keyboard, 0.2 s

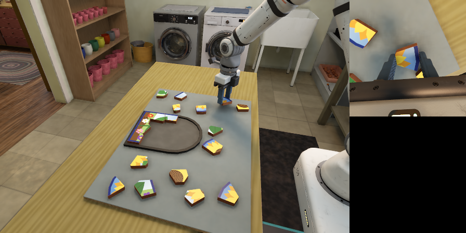R 206 484 772, 0 100 0, 71 0 70, 44. Camera 539, 0 60 80, 100 1 0

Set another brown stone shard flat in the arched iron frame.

> a42 r7 s28 q4 x4
